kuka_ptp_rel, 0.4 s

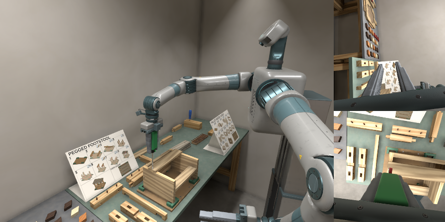R joints 86 -9 -98 65 89 -82 94, 618 171 308, 1 0 -100, -35 -94 0, 42. L joints 143 94 125 121 -89 -85 -124, 306 507 260, 99 0 -11, 11 0 99, 34. Torso joints 931. Base. Camera 290 1041 823, 26 -92 -31, -96 -28 1

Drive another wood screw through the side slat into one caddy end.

R: PTP_REL {A1 -0.26, A2 -0.08, A3 -0.07, A4 -0.18, A5 -0.19, A6 0.13, A7 -0.06}
R: GRIP(31.5)
